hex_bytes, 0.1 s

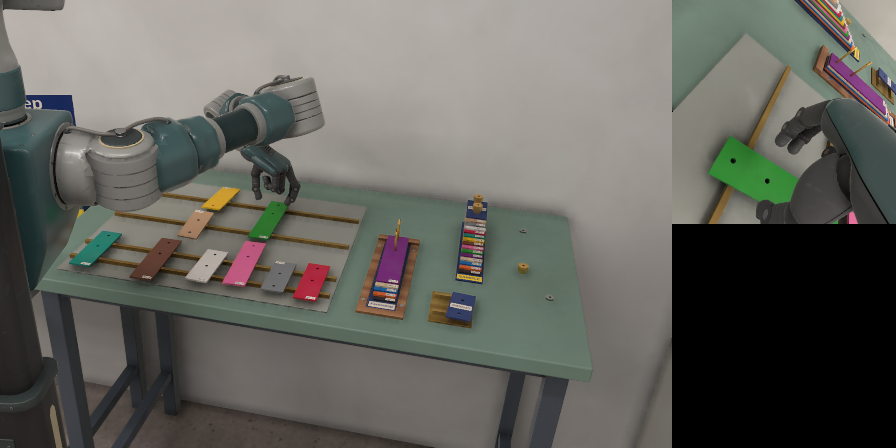R -110 715 1434, 0 100 -1, 98 0 -21, 54, tips 15 12 124, 23 81 126, 6 81 125, -10 40 66, -21 39 59. Base. Camera 768, 2 48 88, 100 -4 0

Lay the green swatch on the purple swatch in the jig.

8008008008008008006F2800800800800800800800800800800800800800800800800800800
